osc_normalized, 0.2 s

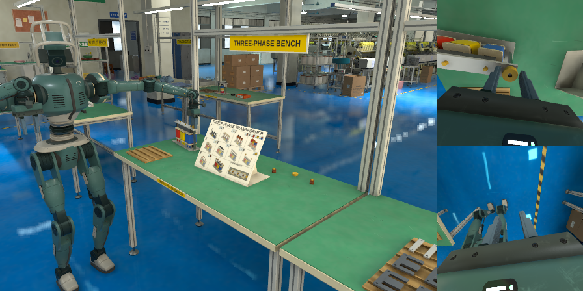R 319 -289 1124, 0 0 -100, 0 -100 0, 39. L 397 671 969, 0 0 -100, 93 -37 0, 39. Base. Camera 1876 -848 1506, -61 73 -30, 77 64 0

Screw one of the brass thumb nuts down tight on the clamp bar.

[0.000, 0.000, 0.000, 0.000, 0.000, 0.000, 0.29, -0.002, -0.002, 0.002, 0.001, -0.001, 0.655, 0.28, 0.000, 0.000, 0.000]
